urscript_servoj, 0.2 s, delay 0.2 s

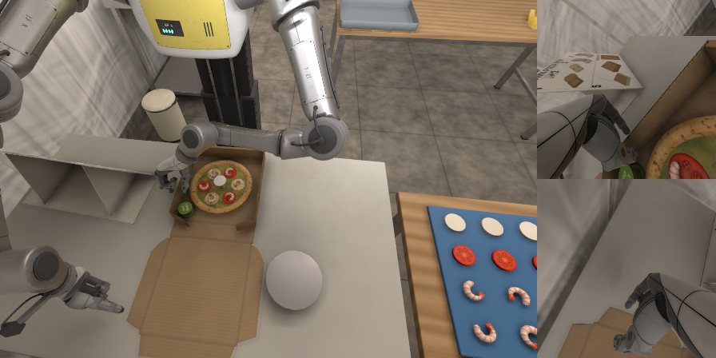R joints 81 22 -124 35 -44 55 -61, 764 -91 931, 15 63 -76, -17 -74 -65, 31, tips 13 18 134, 17 84 136, 6 47 80, -10 44 71. L joints 43 32 -94 119 4 -52 21, 407 -62 897, 37 0 -93, -3 100 -1, 13, tips 15 -30 134, 16 -72 135, 7 -47 80, -11 -44 72. Torso joints 888. Base. Camera 787 313 1603, -54 -10 -84, -14 99 -3
servoj([1.4124, 0.3839, -2.1625, 0.6081, -0.7656, 0.9550, -1.0629]) # right
rq_move(178) # right
set_thumb([0.013, 0.018, 0.134]) # right
set_index([0.017, 0.084, 0.136]) # right
set_middle([0.006, 0.047, 0.080]) # right
set_ring([-0.010, 0.044, 0.071]) # right
servoj([0.7448, 0.5518, -1.6476, 2.0744, 0.0703, -0.9008, 0.3721]) # left
rq_move(222) # left
set_thumb([0.015, -0.030, 0.134]) # left
set_index([0.016, -0.072, 0.135]) # left
set_middle([0.007, -0.047, 0.080]) # left
set_ring([-0.011, -0.044, 0.072]) # left
set_torso([0.888])
set_base([0.000, 0.000, 0.0000])

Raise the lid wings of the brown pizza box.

servoj([1.4130, 0.3844, -2.1627, 0.6095, -0.7662, 0.9539, -1.0619]) # right
rq_move(180) # right
set_thumb([0.013, 0.017, 0.134]) # right
set_index([0.016, 0.084, 0.135]) # right
set_middle([0.007, 0.047, 0.080]) # right
set_ring([-0.011, 0.044, 0.071]) # right
rq_move(243) # left
set_thumb([0.016, -0.034, 0.134]) # left
set_index([0.017, -0.064, 0.135]) # left
set_middle([0.007, -0.048, 0.080]) # left
set_base([0.000, 0.000, 0.0002])
